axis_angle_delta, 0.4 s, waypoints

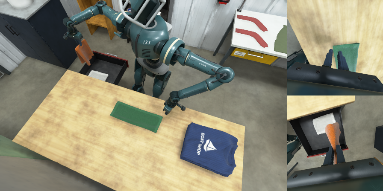R 282 -595 1038, 0 -1 -100, 34 -94 1, 11. L 258 378 921, 17 0 -99, 99 0 17, 17. Base. Camera 652 517 1936, -34 -32 -88, -65 76 -3

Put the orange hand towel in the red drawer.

right position: -5.6 -4.2 -2.8; rotation: -0.65 0.76 -0.04 0.5; gripper: 0.5
left position: 0.0 0.0 0.0
